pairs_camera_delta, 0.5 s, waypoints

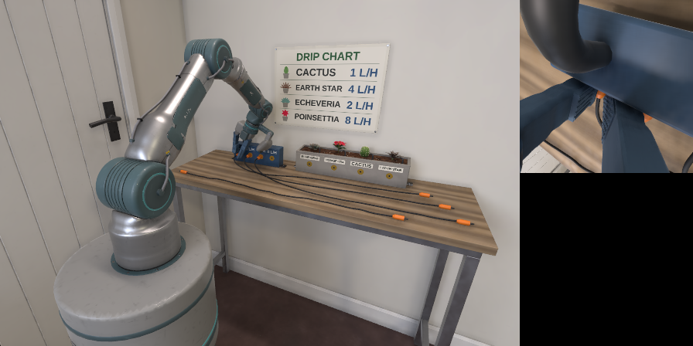R -95 -83 1254, -39 75 53, 79 57 -22, 10. Base. Camera 432, -1 -93 -37

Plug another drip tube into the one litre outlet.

position x=+0 y=-1 z=-1 grip=+11 | base forward=+0 left=+0 turn_left=+0.0
